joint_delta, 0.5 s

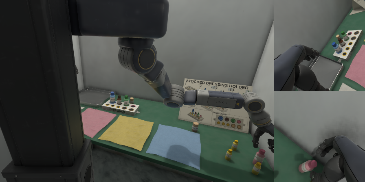R joints 57 51 62 64 -39 -56 -6, 90 -782 105, 0 0 -100, -25 -97 0, 46, tips 15 17 124, 24 78 125, 6 78 125, -10 40 66, -22 39 59. L joints 12 44 19 90 43 -115 -57, 522 236 288, 15 -21 -97, -56 79 -26, 96, tips 15 12 123, 21 -106 124, 4 -106 125, -13 -107 122, -28 -104 102. Torso joints 639. Base. Camera -396 -202 541, 93 -2 -36, -1 -100 3

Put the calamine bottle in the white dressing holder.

R506482503471506535512501t500500500i500500500m500500500r500500500l500500500
